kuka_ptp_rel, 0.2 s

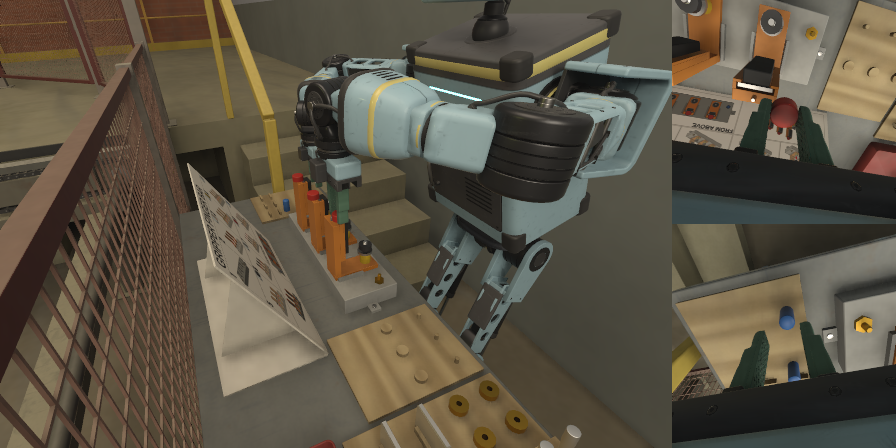R joints 106 72 -104 128 82 -79 57, 351 -324 83, 0 0 -100, 0 100 0, 34. L joints 113 27 -90 100 98 -92 73, 453 93 206, -1 1 -100, 0 100 1, 27. Torso joints 484. Base. Camera 683 643 546, -32 -79 -52, -92 40 -4

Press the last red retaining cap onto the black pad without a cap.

R: PTP_REL {A1 -1.07, A2 -0.23, A3 -0.56, A4 -0.33, A5 -1.16, A6 1.02, A7 0.13}
L: PTP_REL {A1 0.24, A2 -3.58, A3 0.37, A4 -2.24, A5 0.32, A6 -0.14, A7 1.43}
L: GRIP(0.3)
